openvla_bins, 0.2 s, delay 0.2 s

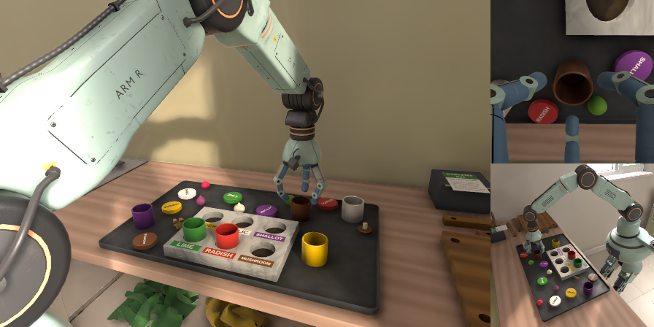R 143 77 780, 6 93 36, -62 -25 75, 66, tips 0 -41 146, 35 20 147, -36 21 147. Base. Camera 1267, -5 -94 -35

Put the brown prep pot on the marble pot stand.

128 136 131 128 128 128 119 128 128 128 128 128 128 128 128 128 128 128 128
